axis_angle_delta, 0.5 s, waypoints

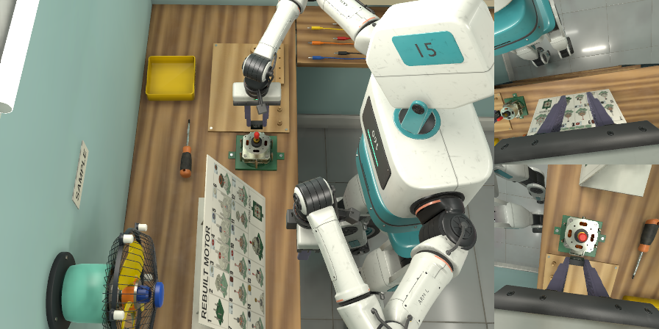R 374 -283 83, -1 0 -100, 99 -14 -1, 35. L 339 177 283, 0 0 -100, 16 99 0, 51. Base. Camera 526 628 1578, -6 -46 -89, -99 14 -1

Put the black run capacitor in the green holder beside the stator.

right position: 0.0 0.0 -0.9; rotation: 0.55 -0.84 -0.04 0.5; gripper: 2.4
left position: 0.0 0.0 0.0
base: 0.0 0.0 0.0
